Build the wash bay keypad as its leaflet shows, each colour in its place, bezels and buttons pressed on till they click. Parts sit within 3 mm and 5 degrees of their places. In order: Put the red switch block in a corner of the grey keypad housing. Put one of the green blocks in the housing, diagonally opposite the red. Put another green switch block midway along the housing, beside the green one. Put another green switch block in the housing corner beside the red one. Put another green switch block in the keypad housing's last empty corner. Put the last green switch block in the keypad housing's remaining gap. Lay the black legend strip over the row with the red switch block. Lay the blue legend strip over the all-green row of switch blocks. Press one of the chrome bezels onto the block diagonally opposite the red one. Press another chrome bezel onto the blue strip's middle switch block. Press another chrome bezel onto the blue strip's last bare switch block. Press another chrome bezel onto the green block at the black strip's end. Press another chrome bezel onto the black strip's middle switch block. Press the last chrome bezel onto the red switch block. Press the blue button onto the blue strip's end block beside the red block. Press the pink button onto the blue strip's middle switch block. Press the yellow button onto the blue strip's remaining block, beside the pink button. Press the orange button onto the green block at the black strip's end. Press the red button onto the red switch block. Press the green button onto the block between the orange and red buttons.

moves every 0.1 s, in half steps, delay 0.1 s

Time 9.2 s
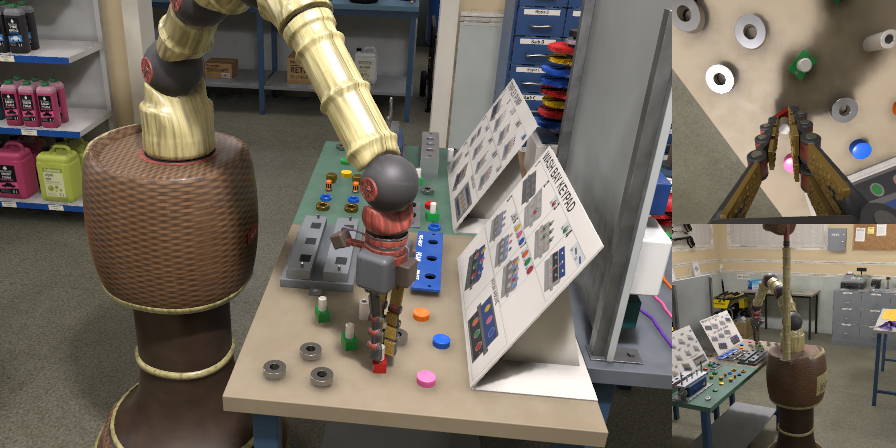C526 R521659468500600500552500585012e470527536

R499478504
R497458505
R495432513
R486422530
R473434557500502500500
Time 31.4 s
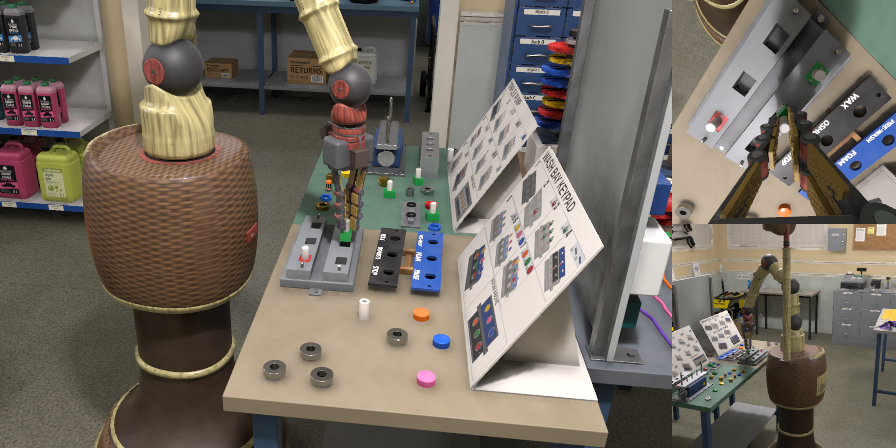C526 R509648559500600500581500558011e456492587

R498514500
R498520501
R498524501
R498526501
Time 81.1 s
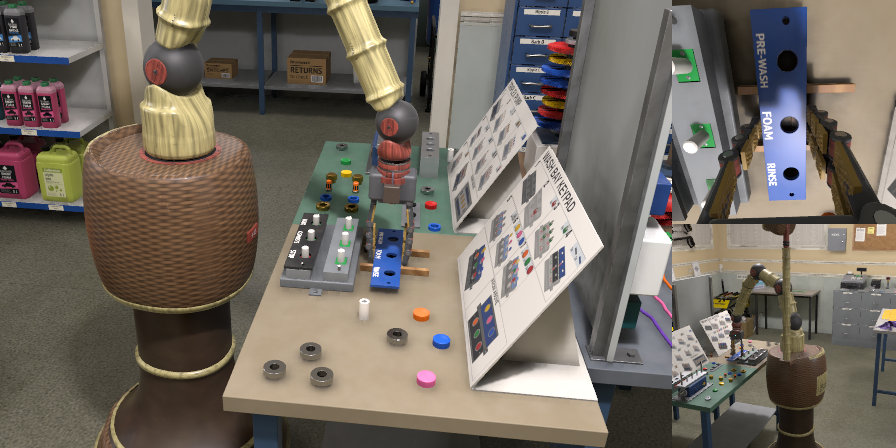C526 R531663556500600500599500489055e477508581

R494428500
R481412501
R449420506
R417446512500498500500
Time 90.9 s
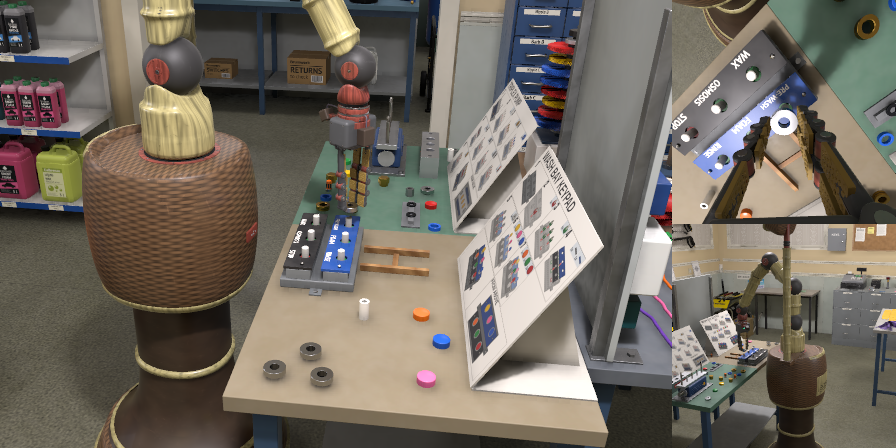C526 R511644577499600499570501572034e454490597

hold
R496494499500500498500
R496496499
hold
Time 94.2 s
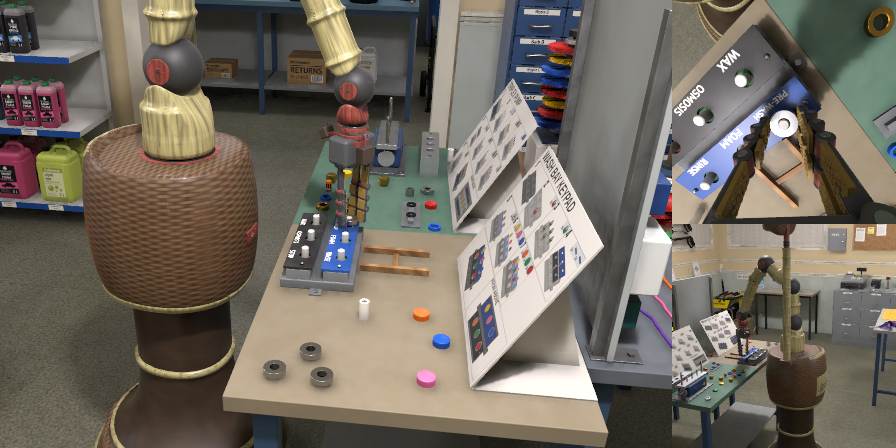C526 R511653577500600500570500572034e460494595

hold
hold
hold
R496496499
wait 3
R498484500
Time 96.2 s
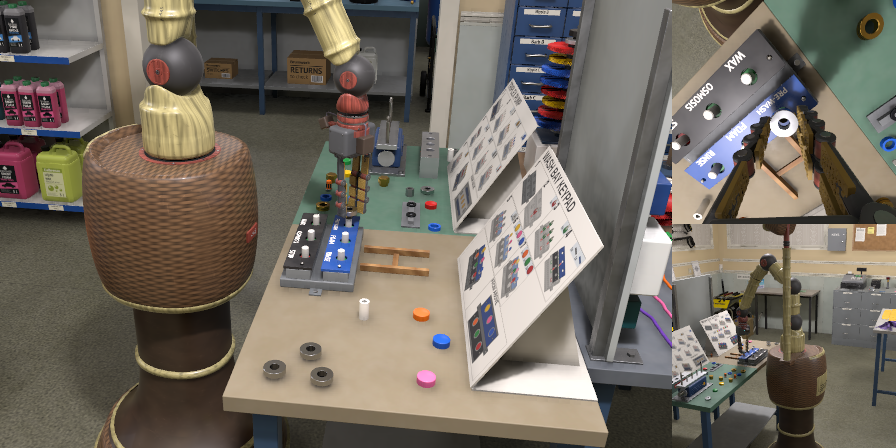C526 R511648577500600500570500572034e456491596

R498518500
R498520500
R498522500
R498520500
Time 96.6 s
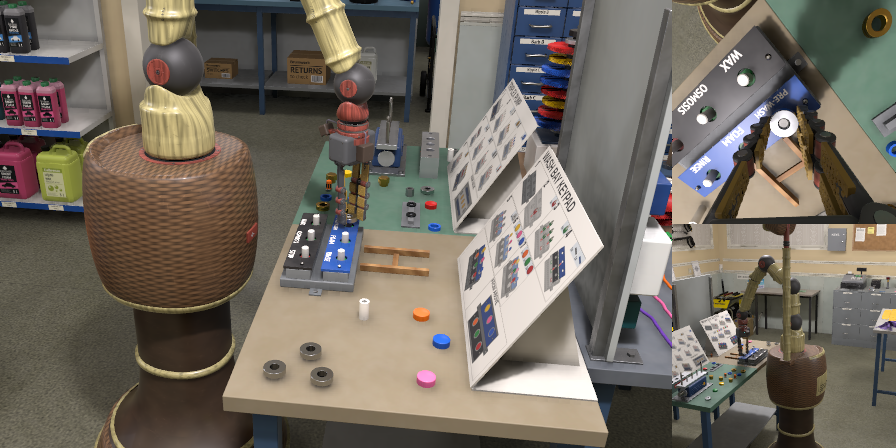C526 R511652577500600500570500572034e459493595

R498512500
hold
hold
R498500501500500500510
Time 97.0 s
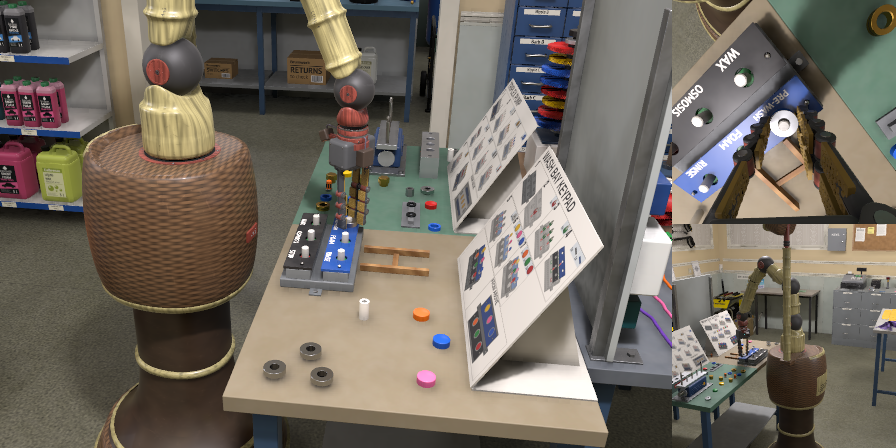C526 R511654577500600500570500572034e461495594

R498500501500500500507
hold
hold
hold
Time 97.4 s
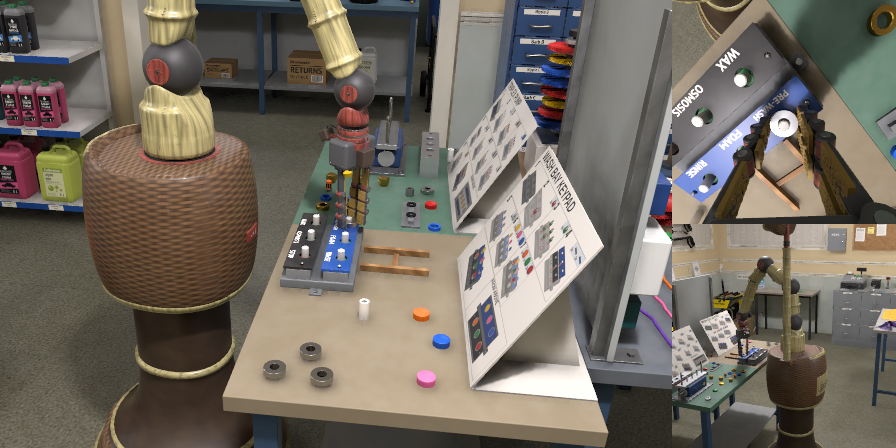C526 R511654577499600500570501572034e461495594

hold
hold
R496490501
R496482501
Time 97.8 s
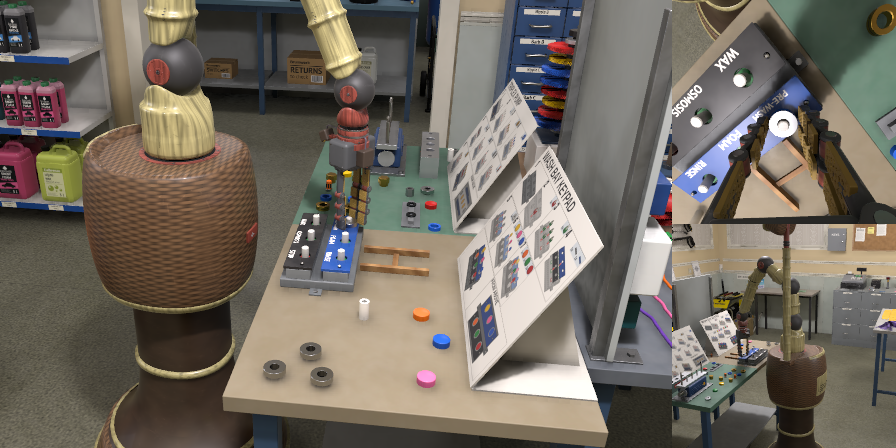C526 R511654577500600500570500572040e461495594

R496476501
R496476501
R498484500
hold
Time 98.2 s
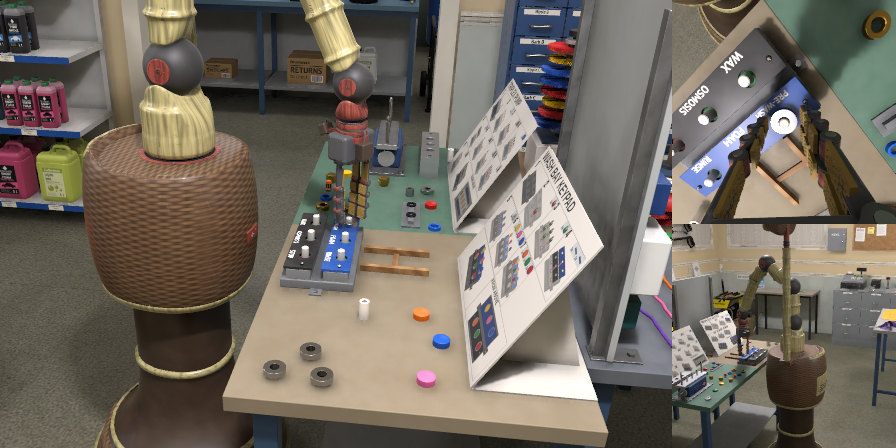C526 R511650577500600500570500572041e458493595

hold
R500496500500500500479
R498496500
hold
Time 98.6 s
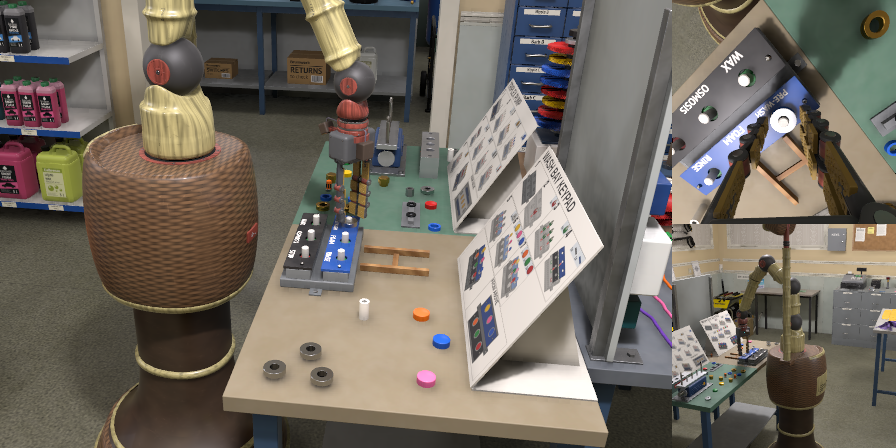C526 R511650577500600500570501572041e458493595

hold
hold
hold
hold
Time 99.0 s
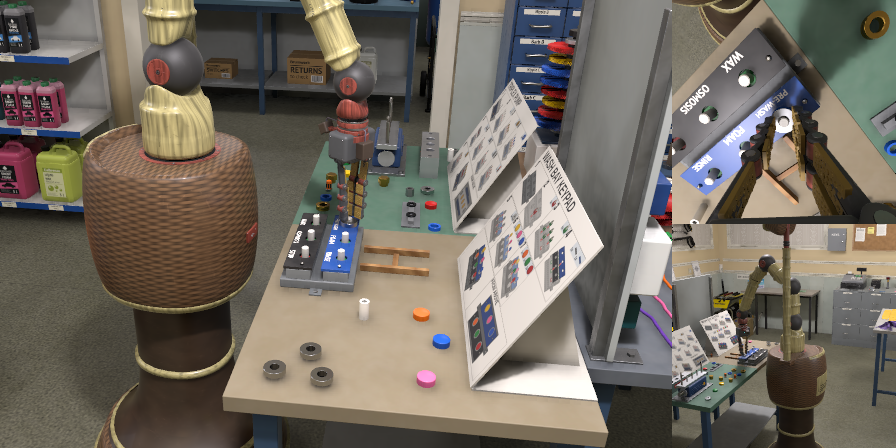C526 R511650577500600500570501572021e458493595

hold
R498498500
R498506500
R498512500
R498516500
R498514500
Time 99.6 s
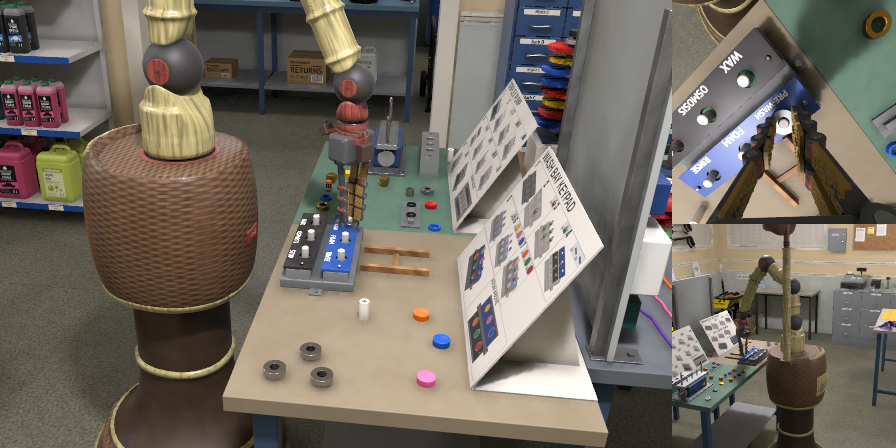C526 R511652577499600500570501572020e459494595

R498518500
R498520500
hold
hold
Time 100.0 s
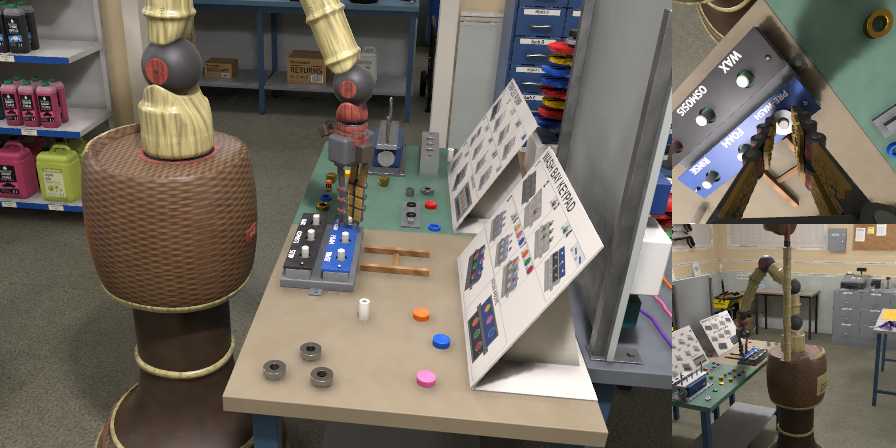C526 R511652577500600499570501572020e460494595

R498504500
R498490500502500499523
R498488500
R494488499
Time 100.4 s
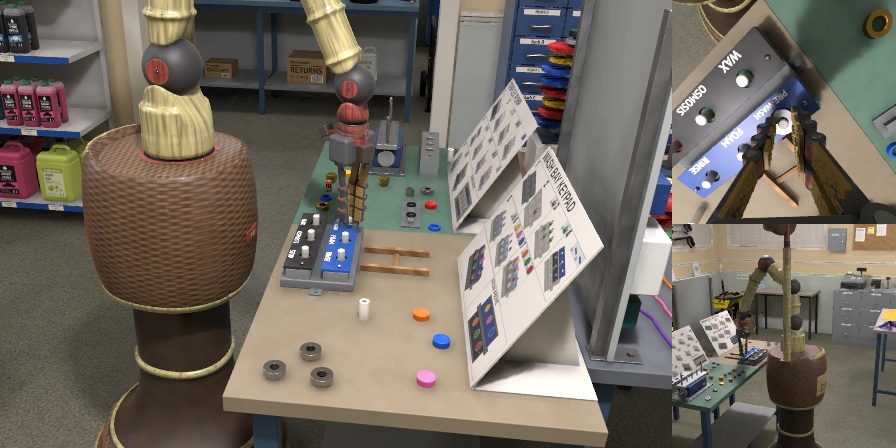C526 R511652577499600500570501572020e459494595

hold
hold
hold
hold
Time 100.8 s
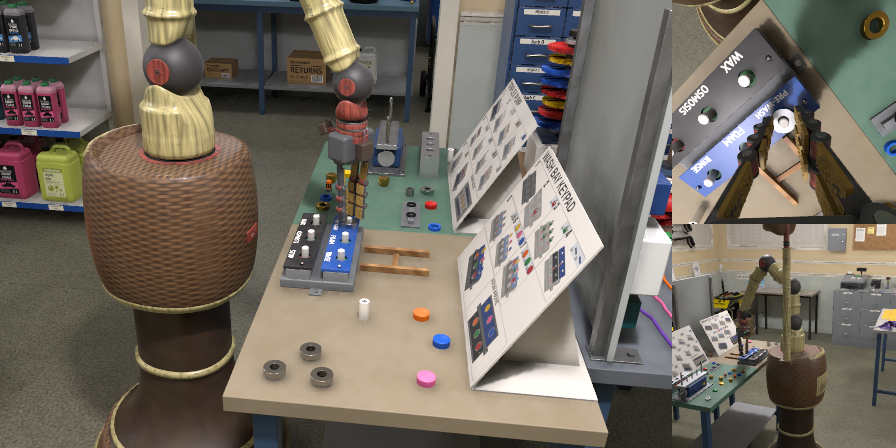C526 R511651577500600500570500572031e458493595

hold
R498498500
R498506500
R498514500500500500460
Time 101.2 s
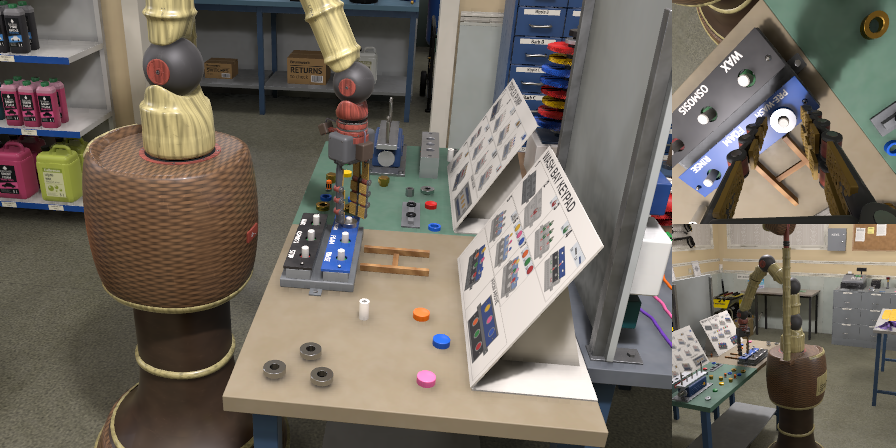C526 R511651577500600500570500572043e458493595

R498512500500500500460
R498504500500500500460
hold
hold
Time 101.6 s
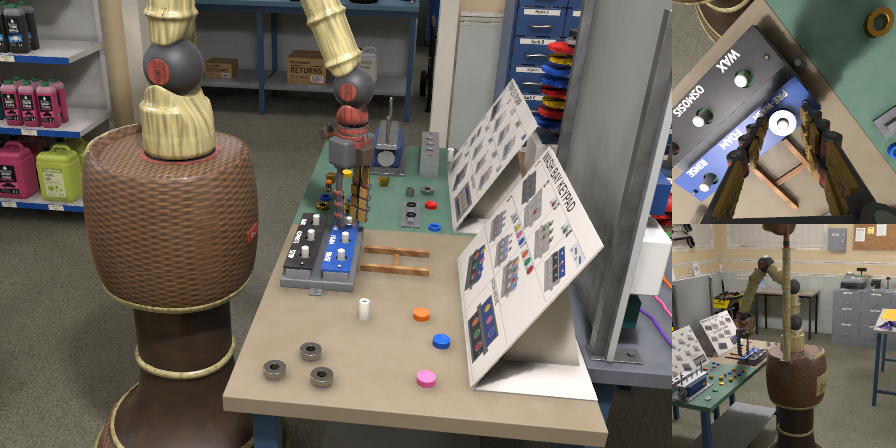C526 R511653577500600500570500572043e460494594

R496498499500500500462
hold
hold
hold
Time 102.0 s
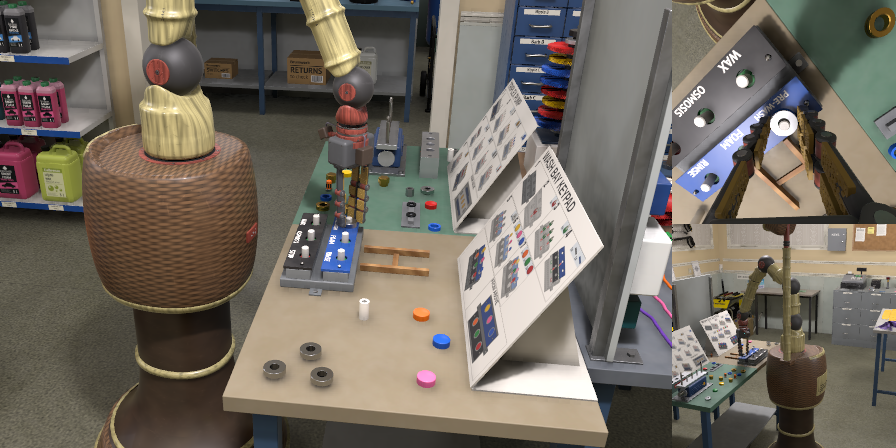C526 R511653577500600500570500572034e460494594

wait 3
R500494502
R500492502
hold
hold
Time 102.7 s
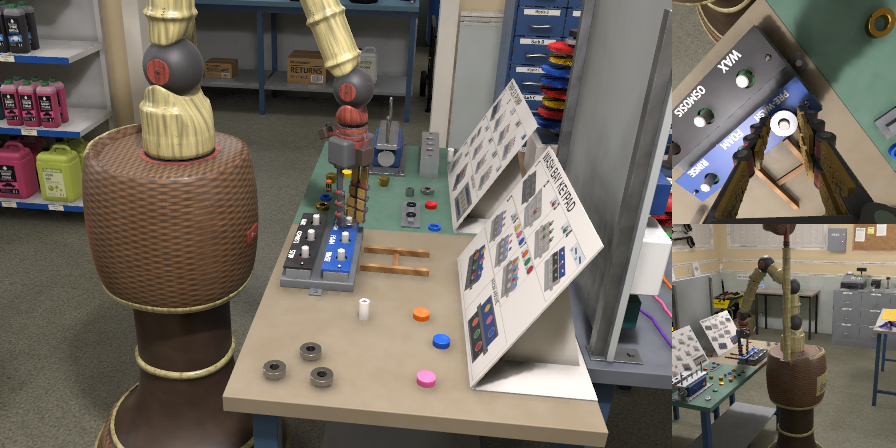C526 R511653577500600500570500572034e460494594

R500490502500500500510
R500490500500500500507
hold
hold
hold
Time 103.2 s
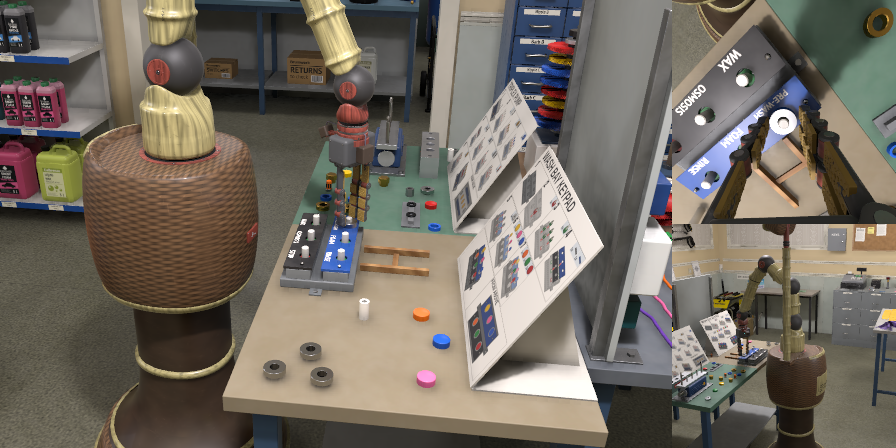C526 R511652577500600500570500572041e459494595

R498498500
hold
hold
R496480499
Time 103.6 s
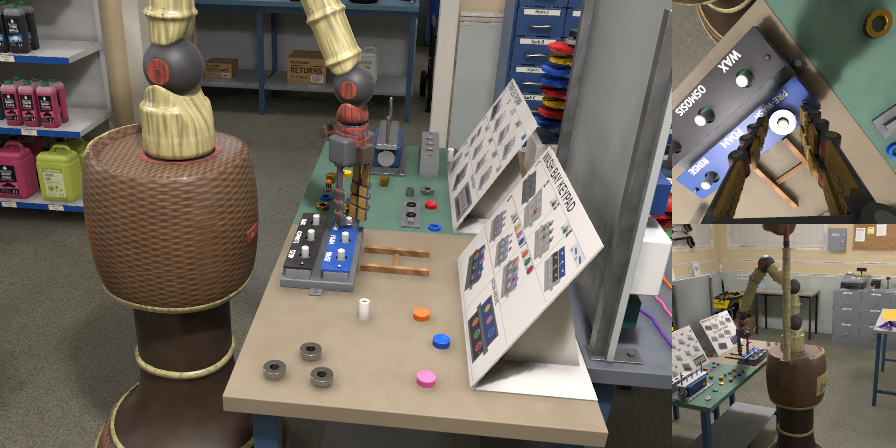C526 R511652577500600500570500572041e459494595

R497462495500500500506
R495448472
R489452446
R484470414
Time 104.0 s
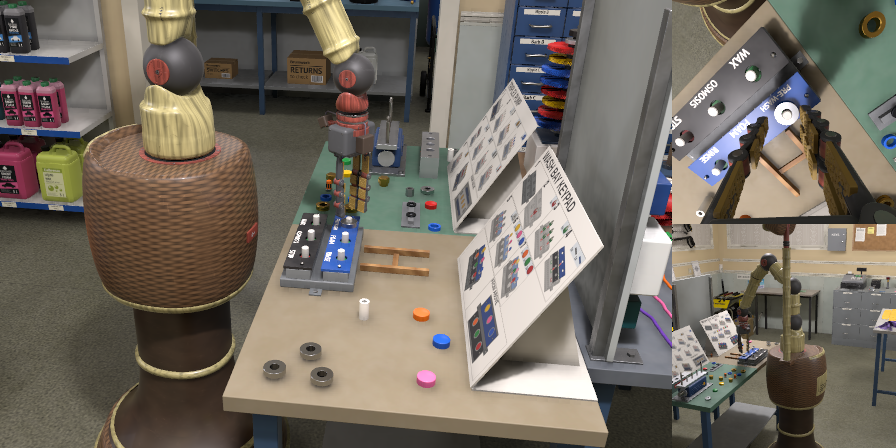C526 R510645574500600500570500572041e455491595

R481488394500500500500
R479502386
R479504386
R479504386
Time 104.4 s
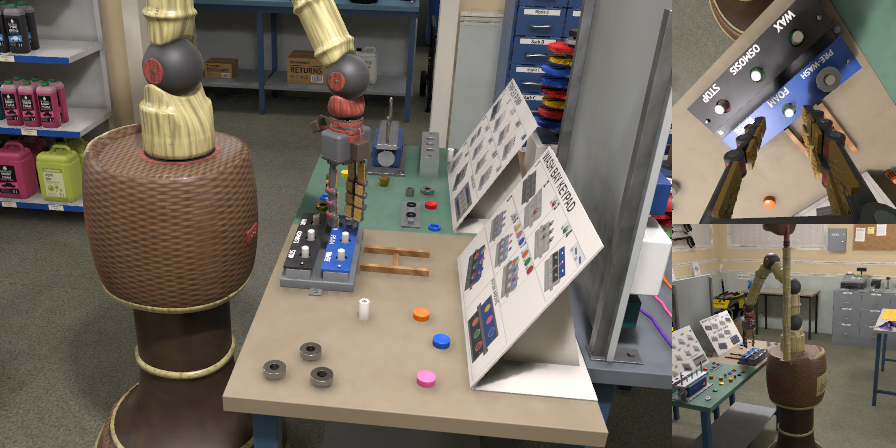C526 R507643554500600501570499572047e452491588

R479502386
R479502387
R479504387
R479506386
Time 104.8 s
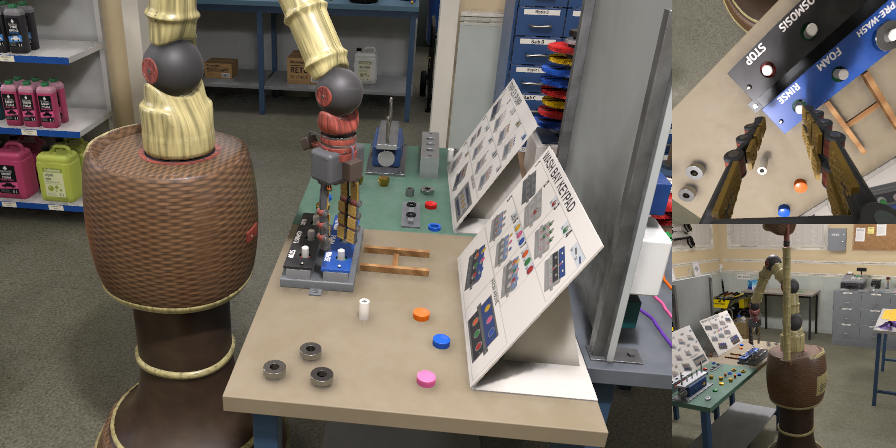C526 R504644534500600501570499572047e453494576

R479508386
R481510388
R481510388
R481512388
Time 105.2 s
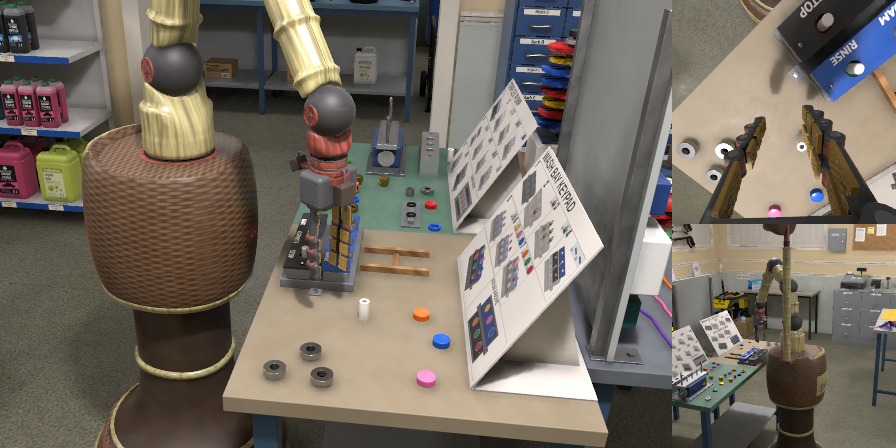C526 R500646511500600501570499572047e454499563

R480514390
R481514394
R482514401
R485512420
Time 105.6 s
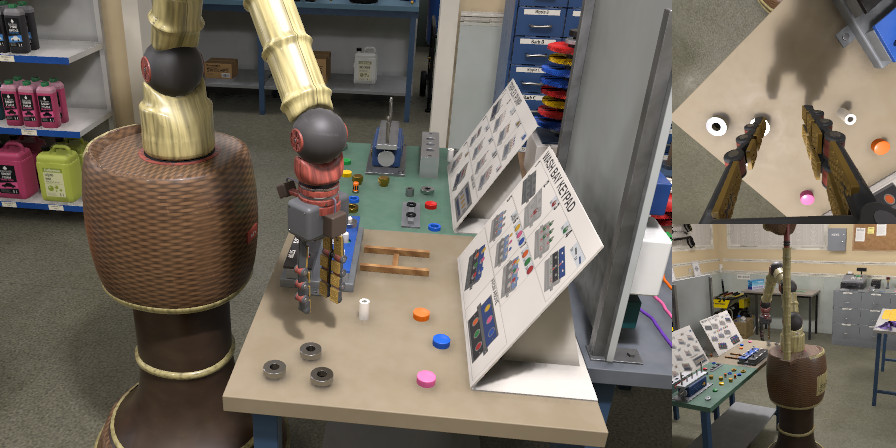C526 R496649486500600501570499572047e454507550

R489508444
R495502472
hold
hold
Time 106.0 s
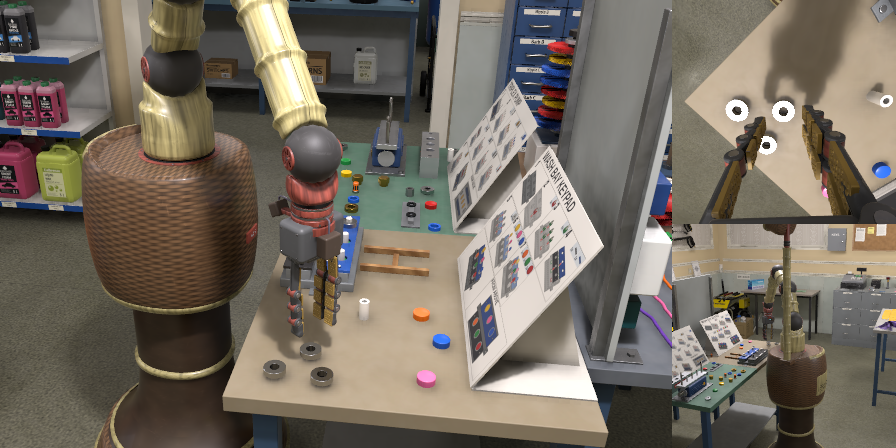C526 R494651475500600501570500572047e454512543

hold
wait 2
R500496502
R501496504
hold
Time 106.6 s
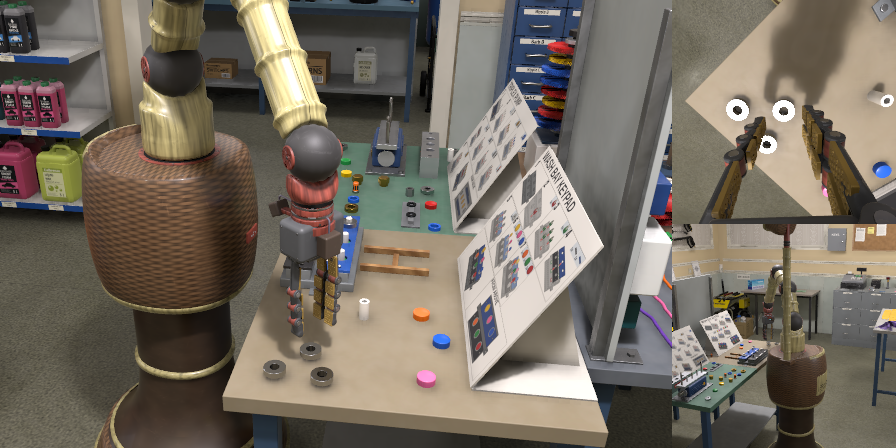C526 R494651475500600500570500572047e454512543

hold
hold
R498520501
R498544501
R495558503
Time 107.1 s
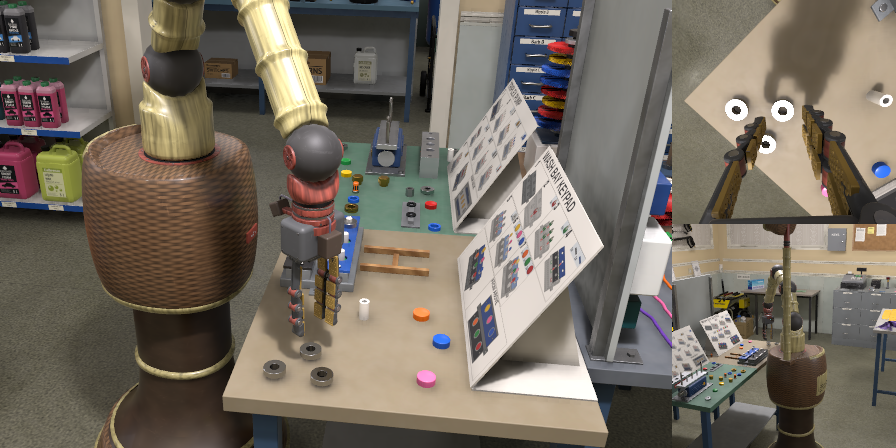C526 R494652475500600500570500572047e454513542

R498548501500500500460
R498526501498500500460
R499508504498500500460
hold
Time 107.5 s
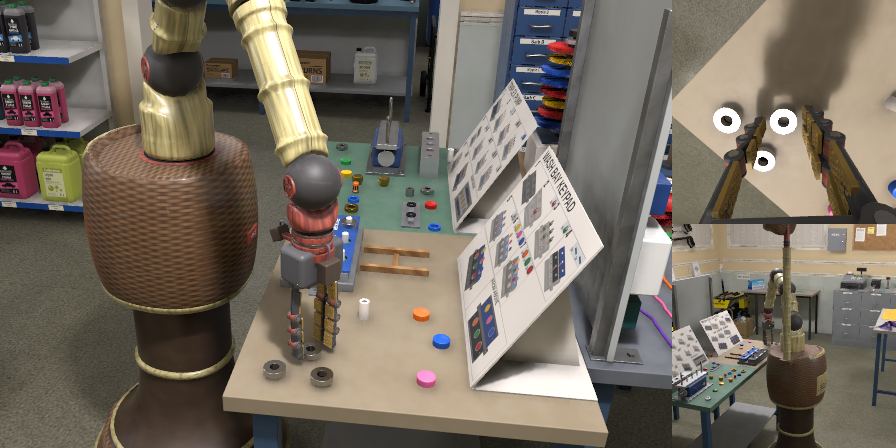C526 R494662475499600501570500572047e456519539

hold
R498496501500500500460
R498496501500500500462
hold
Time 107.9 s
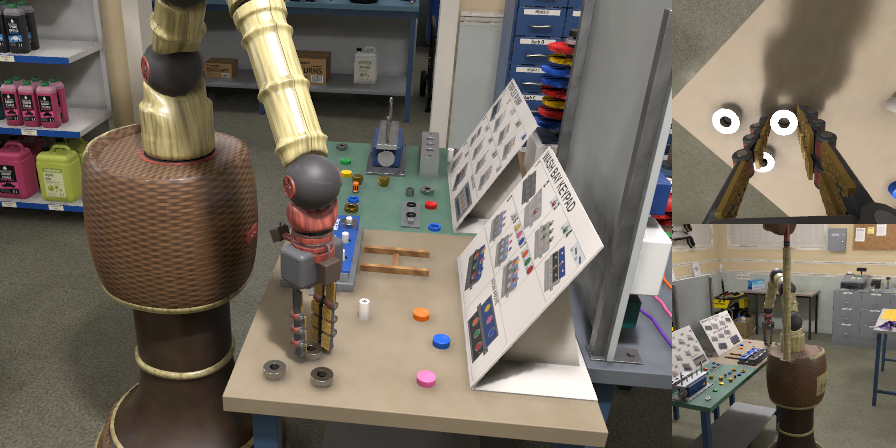C526 R494663475500600500570500572034e456519539

hold
hold
hold
R500478502
